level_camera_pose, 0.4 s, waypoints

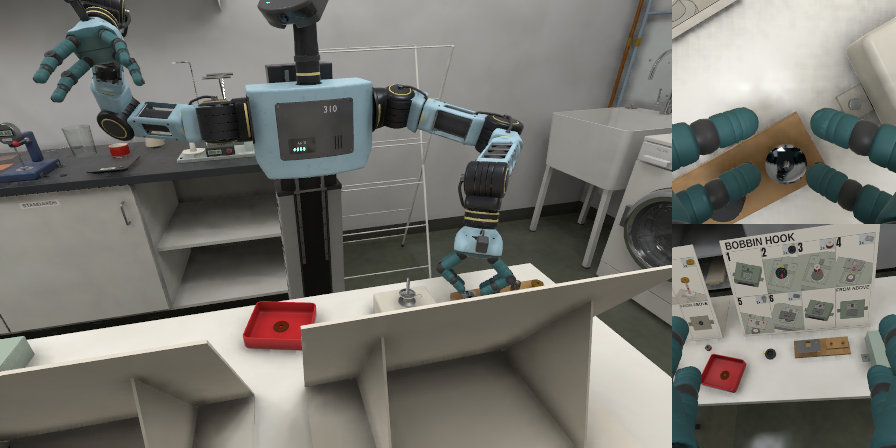R -398 41 626, 23 51 -83, -97 14 -18, 112, tips 19 -66 131, 19 66 131, -19 66 131, -19 -66 131. L 241 445 545, -11 93 -34, -95 0 32, 26, tips 19 21 109, 19 -21 109, -19 -21 109, -19 21 109. Base. Camera 485, -2 46 89, 100 4 0
R401510406523551417403514482112t500500500i500500500m500500500r500500500 L560611386489593466405500532026t500500500i500500500m500500500r500500500 B500500500

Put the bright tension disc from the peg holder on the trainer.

R400510406 L560615387489593466405500532023t500498500i500503500m500503500r500498500
